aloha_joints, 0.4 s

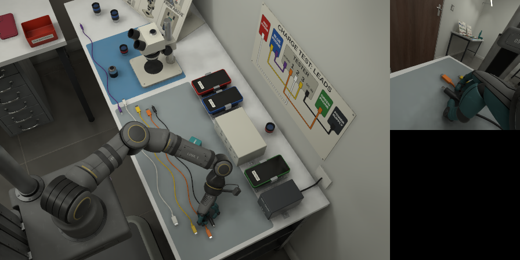R joints -35 97 -64 72 43 79 155, 434 -132 -1, 5 -44 -90, -98 -19 4, 13, tips 14 22 90, 15 58 91, 5 37 63. Torso joints 585. Base. Camera 221 -449 1300, 22 45 -87, 90 -43 0
[-0.618, 1.698, -1.113, 1.253, 0.756, 1.387, 2.709, 0.16, 0.014, 0.022, 0.090, 0.015, 0.058, 0.091, 0.005, 0.037, 0.063, 0.585, 0.000, 0.000, 0.000]

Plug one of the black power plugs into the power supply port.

[-0.603, 1.711, -1.108, 1.235, 0.759, 1.378, 2.713, 0.17, 0.014, 0.021, 0.090, 0.014, 0.057, 0.092, 0.005, 0.037, 0.063, 0.585, 0.000, 0.000, 0.000]
